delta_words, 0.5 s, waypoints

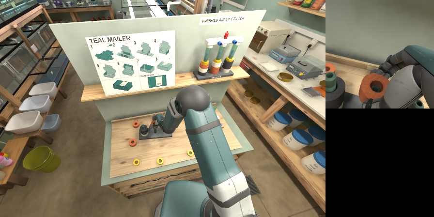R -58 775 518, -42 90 11, 7 -9 99, 48, tips 15 15 124, 21 77 125, 4 77 125. Base. Head 14 49. Camera 1808, 0 76 65, 100 0 0

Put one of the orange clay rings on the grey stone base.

R right 1 down 86 away 1 tipaway 0 close 15t504532492i499479495m500488497
